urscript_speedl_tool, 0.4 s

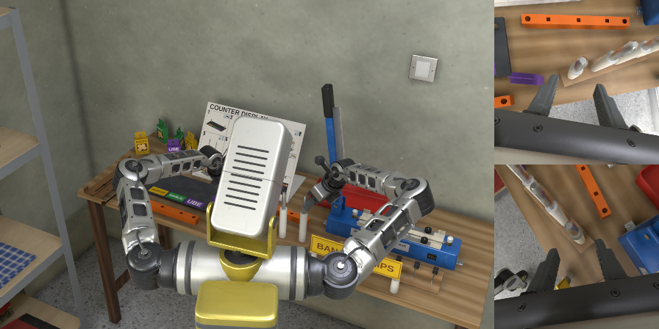R 214 1108 1484, -34 87 37, 74 0 67, 50. L -37 1111 1548, 37 87 33, 68 0 -74, 50. Base. Camera 1294, 0 54 84, 100 0 0

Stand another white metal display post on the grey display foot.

speedl(in_tool([-0.001, -0.002, 0.083, 0.00, 0.00, 0.00]), a=5) # right
rq_move(139) # right
speedl(in_tool([0.000, 0.000, 0.000, 0.00, 0.00, 0.00]), a=5) # left
rq_move(139) # left
set_base([0.000, 0.000, 0.000])
